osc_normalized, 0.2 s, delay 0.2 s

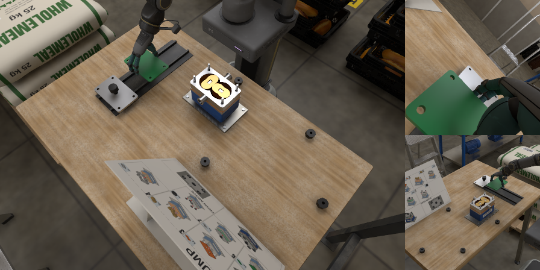R 534 -5 924, 2 0 -100, 100 -1 2, 81, tips 5 -9 102, 20 87 103, 3 88 104. Base. Camera 825 564 1603, -30 -32 -90, -70 72 -2

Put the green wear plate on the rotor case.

[-0.064, 0.220, 0.155, 0.000, 0.000, 0.000, -0.73, 0.000, 0.000, 0.000, 0.000, 0.000, 0.000, 0.000, 0.000, 0.000, 0.000, 0.000, 0.000]
